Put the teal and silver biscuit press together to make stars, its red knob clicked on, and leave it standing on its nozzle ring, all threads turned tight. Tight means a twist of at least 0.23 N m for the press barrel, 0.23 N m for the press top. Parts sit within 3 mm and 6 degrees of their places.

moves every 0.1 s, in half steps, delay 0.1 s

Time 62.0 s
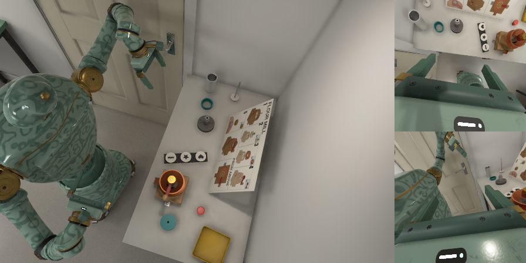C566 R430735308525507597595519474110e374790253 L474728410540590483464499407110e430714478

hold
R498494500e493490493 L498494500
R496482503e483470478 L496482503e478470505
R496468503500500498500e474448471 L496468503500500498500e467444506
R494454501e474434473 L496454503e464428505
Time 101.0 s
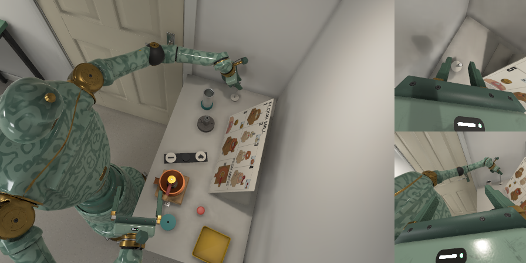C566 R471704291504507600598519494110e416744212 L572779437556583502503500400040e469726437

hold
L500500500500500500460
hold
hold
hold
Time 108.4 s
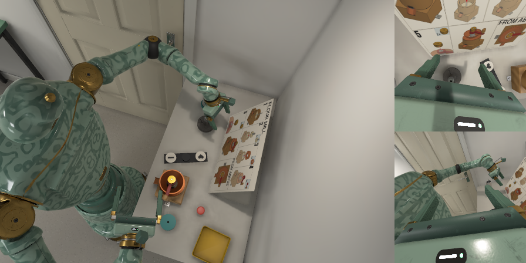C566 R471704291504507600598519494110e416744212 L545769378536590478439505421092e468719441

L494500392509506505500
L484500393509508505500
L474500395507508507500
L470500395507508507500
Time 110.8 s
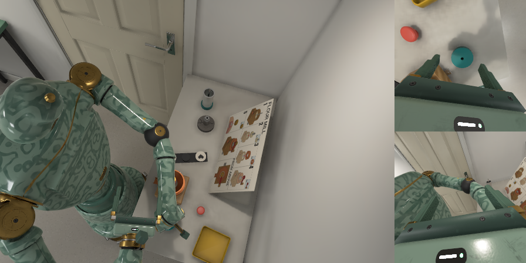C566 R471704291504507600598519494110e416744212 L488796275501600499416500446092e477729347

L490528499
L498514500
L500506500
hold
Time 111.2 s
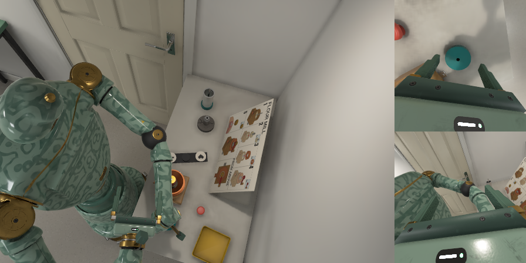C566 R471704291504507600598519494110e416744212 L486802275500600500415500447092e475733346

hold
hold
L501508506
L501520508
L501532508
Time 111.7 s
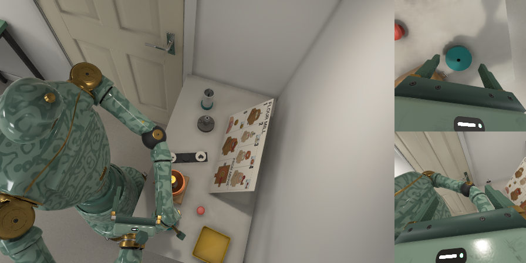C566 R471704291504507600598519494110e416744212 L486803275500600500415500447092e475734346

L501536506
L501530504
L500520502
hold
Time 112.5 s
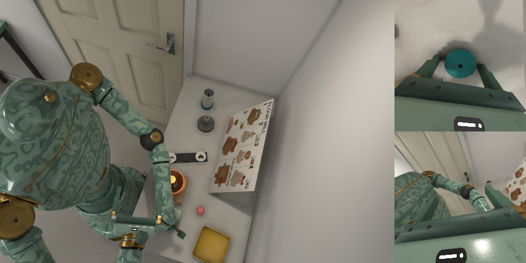C566 R471704291504507600598519494110e416744212 L486811276500600500415500447091e472738346

L498500500500500500460
L498500500500500500490
L498500500500500500490
L500500500500500500490
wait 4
L500482502
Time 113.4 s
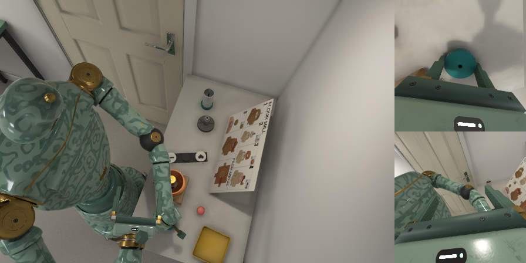C566 R471704291504507600598519494110e416744212 L486811276500600500415500447067e472738346

L502462502500498500500
L520438501500484500500
L539420503500468500500
L555408505500456500500
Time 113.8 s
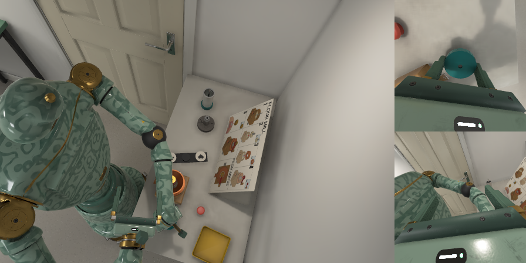C566 R471704291504507600598519494110e416744212 L488803277500600500418500443067e475734347

L561408506500450500500
L564408508500450500500
L564410510500448500500
L563414522500444500500
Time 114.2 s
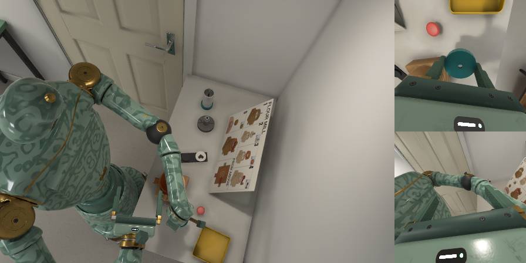C566 R471704291504507600598519494110e416744212 L501784278500600500443500418067e480723348

L564424540500442500500
L561442565500442500500
L553462584500442500500
L547480597500444500500
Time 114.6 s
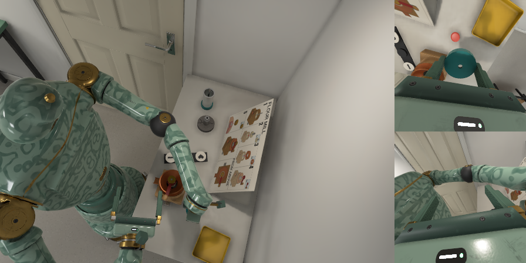C566 R471704291504507600598519494110e416744212 L515768286500600500482500402067e485714353

L540494604500446500500
L536500606502448502500
L534500606502450502500
L534500604500450500500
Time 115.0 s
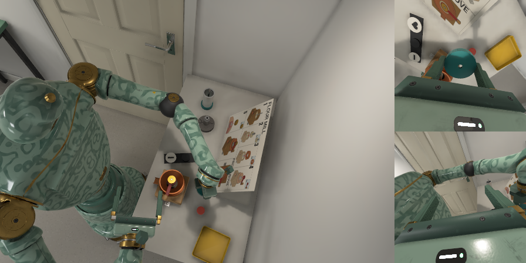C566 R471704291504507600598519494110e416744212 L525766307500600499523499403067e491714373

L536500604500450500500
L536500606502450500500
L536498604502450500500
L536498604500450500500
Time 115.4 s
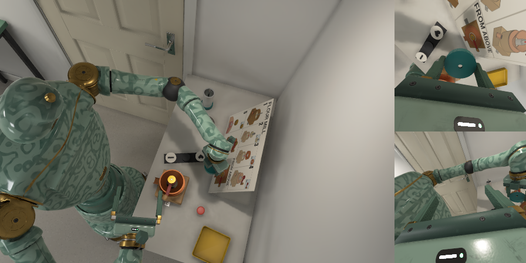C566 R471704291504507600598519494110e416744212 L533766330500600500557500418067e492716391

L534500606500450500500
L532500607500448500500
L528498607500448500500
L520498608502448500500
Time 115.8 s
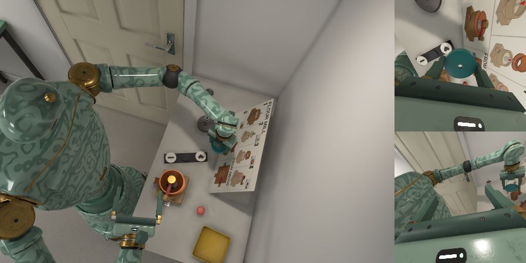C566 R471704291504507600598519494110e416744212 L541766352500600499584499445067e489716405

L510498610502450500500
L501498611500450500500
L492498610500448500500
L484500611500448500500
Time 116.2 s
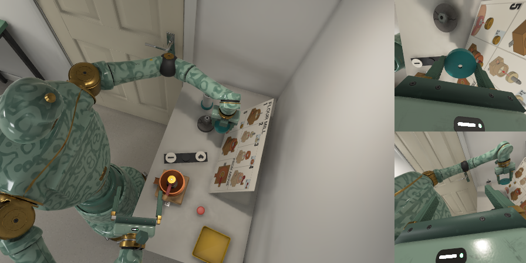C566 R471704291504507600598519494110e416744212 L544766376500600500598500481067e484716419

L482500609500450500500e460508564
L480498610500450502500
L480498608502450502500
L482500595502456500500
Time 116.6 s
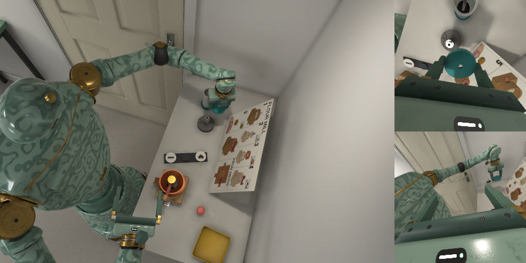C566 R471704291504507600598519494110e417744212 L541766400500600499598500519067e476717433

L486504578500464500500
L490510548500478500500
L495514521
L499510504502498500500
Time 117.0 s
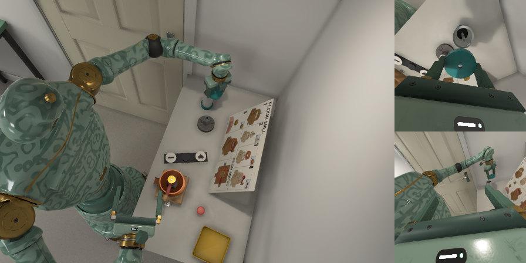C566 R471704291504507600598519494110e417744212 L538767416500600500590500544067e469717440

L500504502
hold
hold
hold
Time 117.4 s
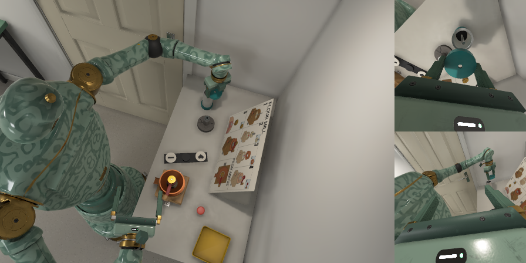C566 R471704291504507600598519494110e417744212 L538769417500600500589500545067e469717440

L493502509500488500500
L488506518500474500500
L480510531498462500500
L477514537498458500500
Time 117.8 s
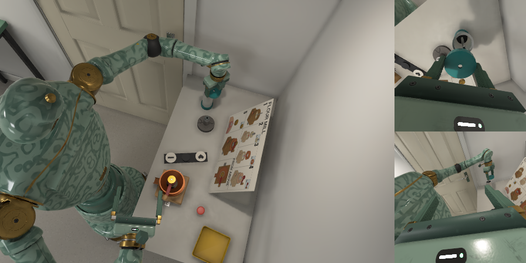C566 R471704291504507600598519494110e417744212 L537770420500600500583500556067e468718442

L480518535500472500500
L485520524
L491514511500498500500
L496508503
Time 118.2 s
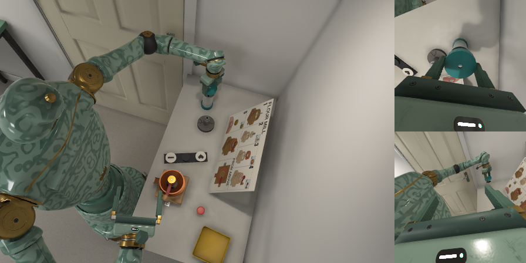C566 R471704291504507600598519494110e417744212 L533774426500600500572500569067e463719445

L500504500
L500506500
L500506500
L498506500
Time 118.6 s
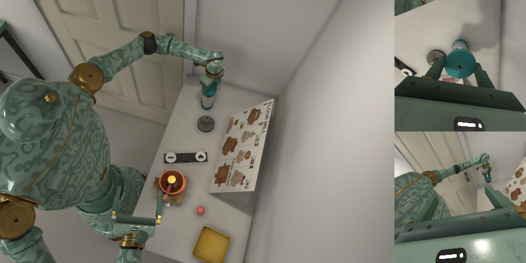C566 R471704291504507600598519494110e417744212 L533776426500600500572500570067e462719446

hold
hold
hold
L500502498501500496500
L498504498503500492500
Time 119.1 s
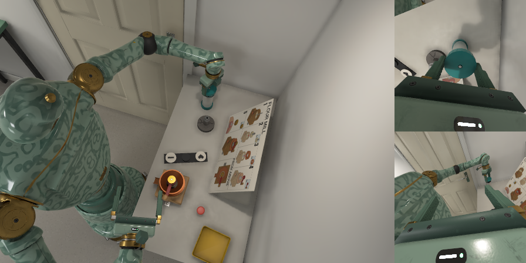C566 R471704291504507600598519494110e417744212 L533776426500600500572500570067e462719446

L496508499504500487500
L496510501506500485500
L498510498504500485500
L498508498503500490500
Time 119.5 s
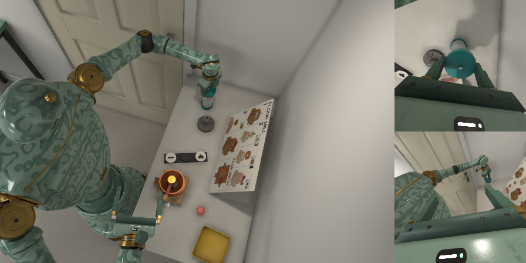C566 R471704291504507600598519494110e417744212 L532778426508600503571492570067e459720448

L498508498
L498508500
L502506502
L504502503
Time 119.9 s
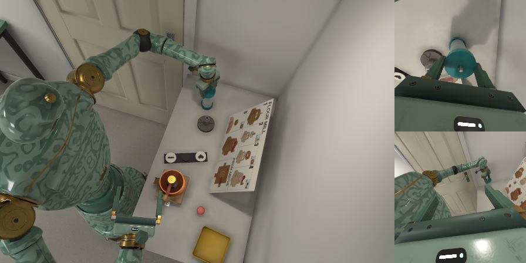C566 R471704291504507600598519494110e417744212 L532780426513599504571488570067e457720449

L504502501502500500500
L504502501
L502506502500500502500
L500510500497500506500
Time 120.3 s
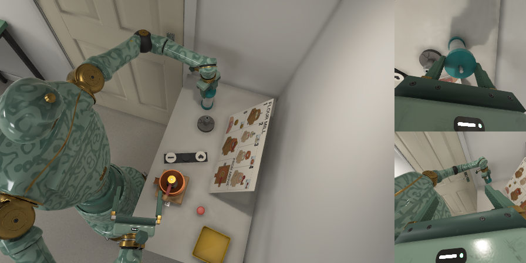C566 R471704291504507600598519494110e417744212 L533781426513599505571488569067e458720449

L498512500496500513500
L498514502496500517500
L498510500496500515500
L498510500497500510500
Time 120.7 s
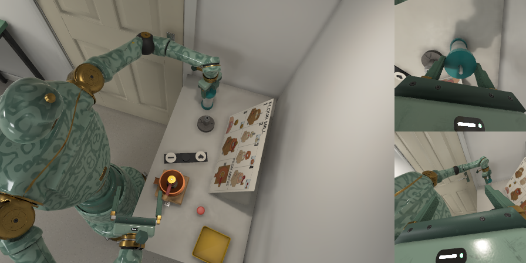C566 R471704291504507600598519494110e417744212 L533782426505600501572496570067e460721446

hold
hold
L498508500500506502500
L498510500500542502500
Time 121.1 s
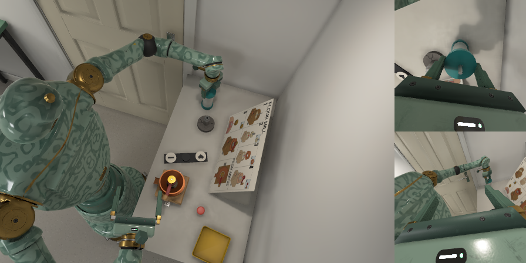C566 R471704291504507600598519494110e417744212 L533782426501600499572499570067e462722445

L498510500503582504500
L498512500503602504500
L498512500500606502500
L498512500500606502500
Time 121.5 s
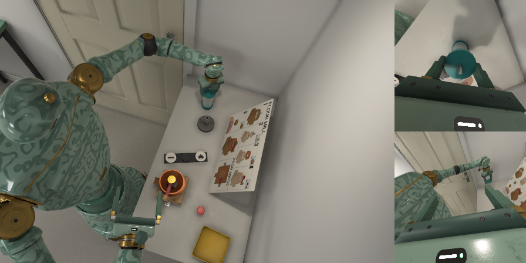C566 R471704291504507600598519494110e417744212 L533782426501600500596499527067e463721445

L498510500500604502500
L498506500500604500500
L498508500498606500500
L500510500498606502500
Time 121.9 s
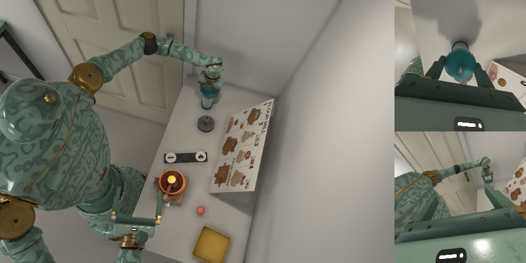C566 R471704291504507600598519494110e417744212 L533783426500600501588500453067e463719445

L500510500500606502500
L498512502500606502500
L498512502498604502500
L498512502500604502500
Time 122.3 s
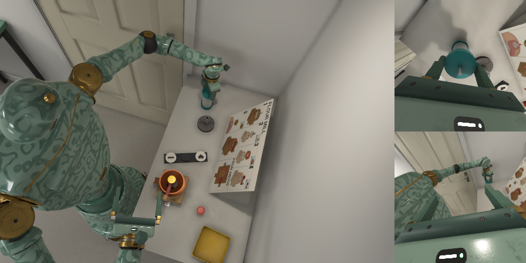C566 R471704291504507600598519494110e417744212 L533783426501600500529500404067e463718446

L498512502500606502500
L500512502500606502500
L500512502500604502500
L498512502500604502500
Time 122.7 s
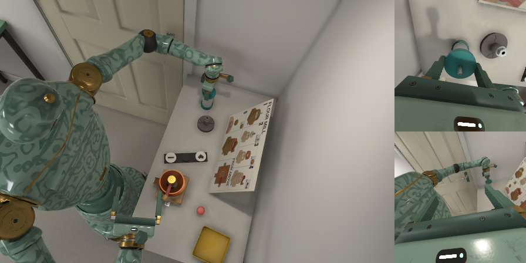C566 R471704291504507600598519494110e417744212 L533783426501600500454500411067e463716446

L498512502502606502500
L498512502502606502500
L500512502502606502500
L500510502500606502500
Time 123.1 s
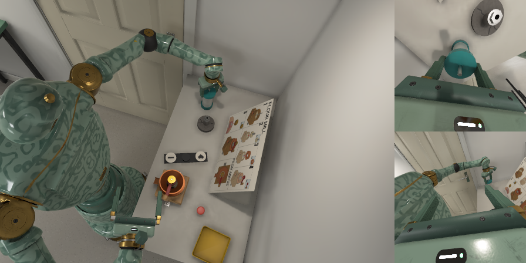C566 R471704291504507600598519494110e417744212 L533783426501600500405500468067e463715446

L498510502500606502500
L498512502502604502500
L498512502502604500500
L498512502502606502500
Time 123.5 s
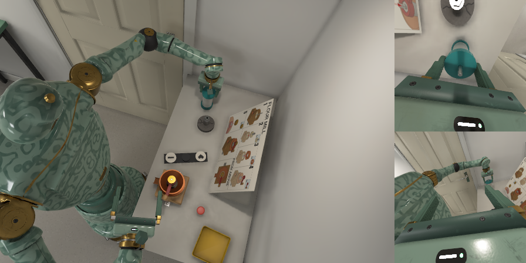C566 R471704291504507600598519494110e417744212 L533783426500600500410501544067e464714446

L500512502502600502500
L500512502500562502500
L498510502500524502500
hold
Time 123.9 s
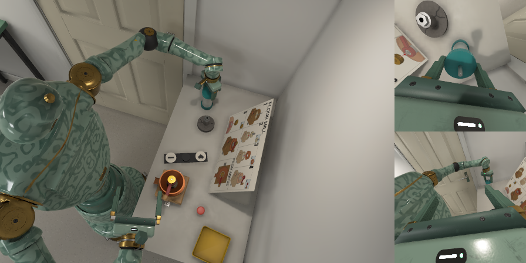C566 R471704291504507600598519494110e417744212 L533783426500600499454501589067e464713446

hold
L498504502
L498500502502500502512
L498498502502494502500
L498498500500482500500
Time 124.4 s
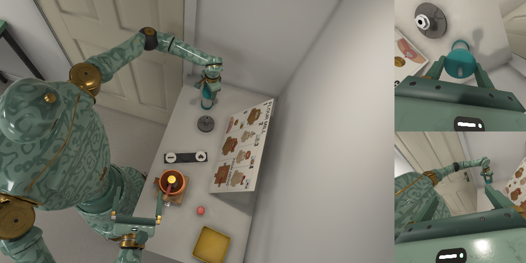C566 R471704291504507600598519494110e417744212 L533783426500600500456500590075e464713446

L500498500500448500500
L500500500500412500500
L500500500500394500500
L498500500500390500500
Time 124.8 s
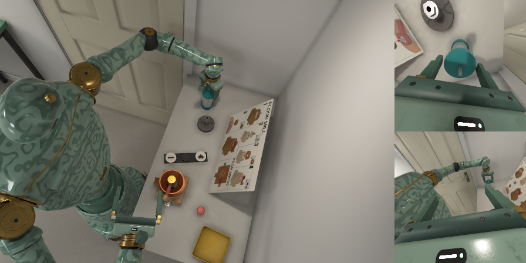C566 R471704291504507600598519494110e417744212 L533783426500600500427500568079e464714446

L498498500500390500500
L500498500500390498500
L500500500502390498500
L500500500502390500500
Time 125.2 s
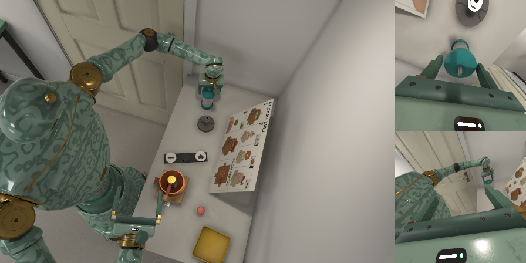C566 R471704291504507600598519494110e417744212 L533783426500600500400500493079e464715446

L498500498500392500500
L498500500500392500500
L498498502500392498500
L500498500500390498500
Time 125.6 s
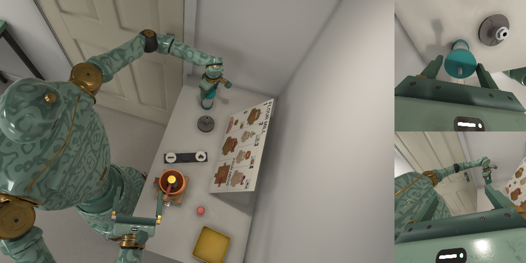C566 R471704291504507600598519494110e417744212 L533783426499600500437500423079e463716445

L500498500500390500500
L500500500500390500500
L500500500502392500500
L498500498502392500500
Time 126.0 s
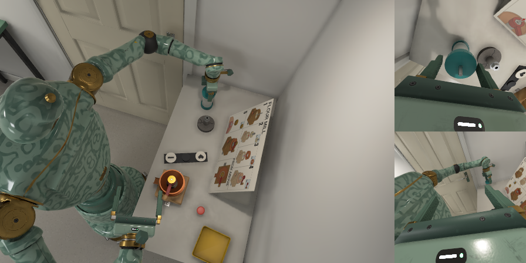C566 R471704291504507600598519494110e417744212 L533783426500600500513500401079e463718445

L498498500500390498500
L500500500500390498500
L500500500500392500500
L500500498500392500500
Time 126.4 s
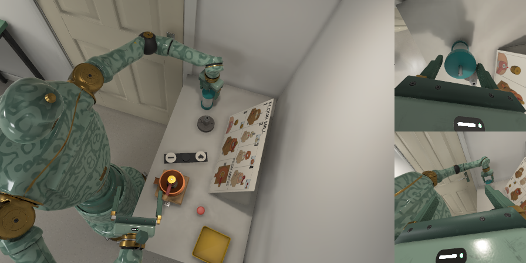C566 R471704291504507600598519494110e417744212 L533783426500600500581500442079e463719445

L500498500500390500500
L498498500500390500500
L498500500500390500500
L500500500502392500500
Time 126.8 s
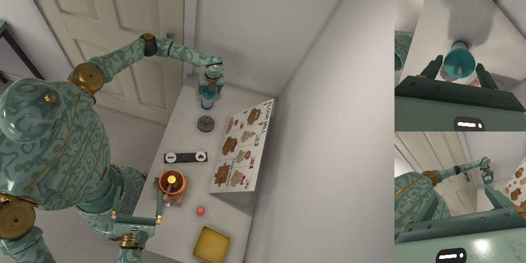C566 R471704291504507600598519494110e417744212 L533783426500600500598500519079e463721445

L500500500502392500500
L500498498500390498500
L498498498500390498500
L498500500500398500500
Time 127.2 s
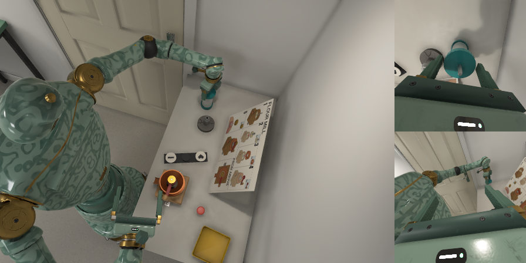C566 R471704291504507600598519494110e417744212 L533783426500600500553500585079e462724444

L500500500500430500500
L500500500500464500460
L498500500500484500460
L498500500500492500460
